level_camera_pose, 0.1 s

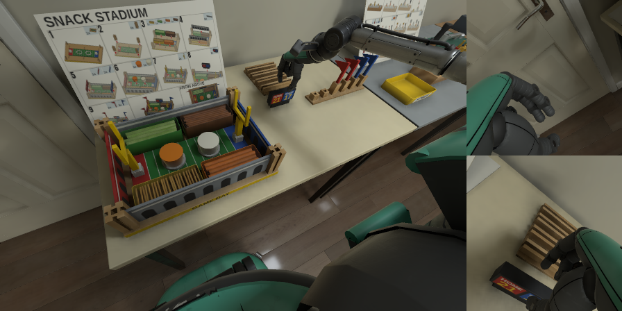R 198 373 554, 0 100 1, -42 -1 91, 24, tips 15 20 124, 15 74 125, 6 43 75, -10 40 66, -21 39 60. L -526 170 43, 2 100 -1, 43 -2 -90, 22, tips 15 -28 124, 24 -65 126, 6 -65 126, -10 -40 66, -21 -39 59. Base. Head -26 48. Camera 461, 5 82 56, 100 -7 0
R549593389500600501458499591024t500500500i500500500m500500500r500500500l500500500 L369542261502600499543498410022t500500500i500500500m500500500r500500500l500500500 B500500500 E500500

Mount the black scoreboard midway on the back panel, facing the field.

R549598389500600500458500591024t499501500r500499499
